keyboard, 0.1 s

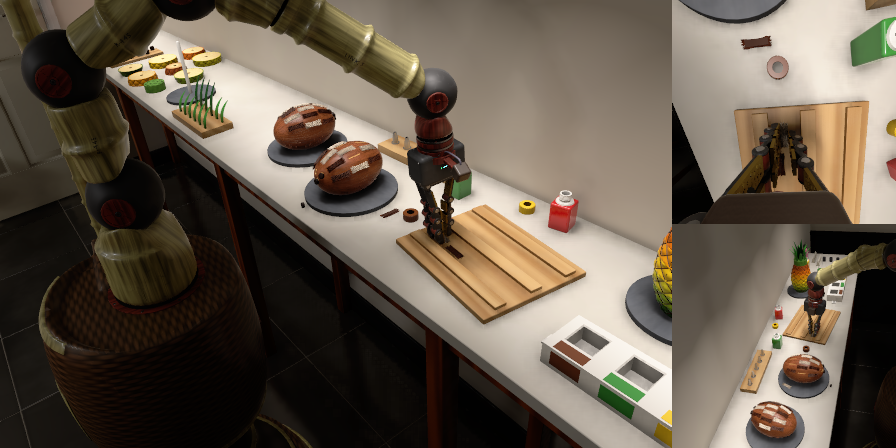R 137 626 890, 6 100 3, 90 -6 43, 12. Base. Camera 1510, -6 55 83, 99 11 0

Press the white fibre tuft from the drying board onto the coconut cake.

> f1 x3
